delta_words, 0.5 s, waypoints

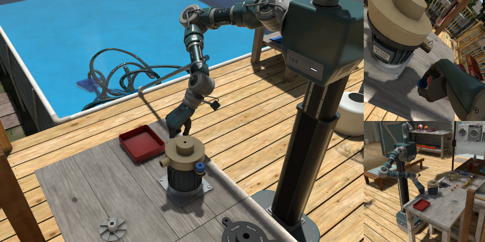R -9 782 880, 0 100 -1, -82 0 -57, 10, tips 15 30 124, 15 65 125, 7 45 63, -10 43 56, -22 42 51. Base. Camera 856, 0 62 79, 100 0 0

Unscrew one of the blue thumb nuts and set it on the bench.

R right 2 down 58 near 7 cw 1 tipleft 1 close 10t502517495i503483494m500499500r500499500l501499501 B500500500
